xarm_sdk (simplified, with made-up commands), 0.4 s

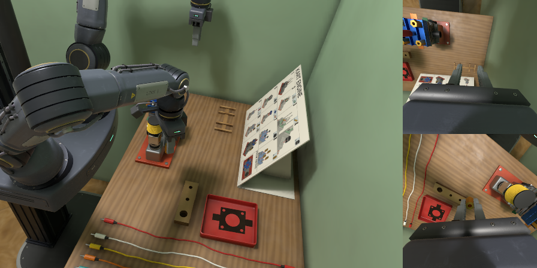R 400 -31 993, 0 0 -100, -57 82 0, 17. L 389 378 1135, 0 0 -100, 0 100 0, 36. Base. Camera 543 -636 1623, -7 73 -68, 98 18 10
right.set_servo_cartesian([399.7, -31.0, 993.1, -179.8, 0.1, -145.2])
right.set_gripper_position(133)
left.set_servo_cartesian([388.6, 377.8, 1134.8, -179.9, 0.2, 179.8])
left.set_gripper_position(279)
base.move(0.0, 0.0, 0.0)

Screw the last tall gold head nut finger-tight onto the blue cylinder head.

right.set_servo_cartesian([380.6, 2.1, 1047.4, -179.9, 0.0, -90.9])
right.set_gripper_position(2)
left.set_servo_cartesian([388.7, 377.7, 1134.8, -179.9, 0.2, 179.8])
base.move(0.1, 0.0, 0.0)
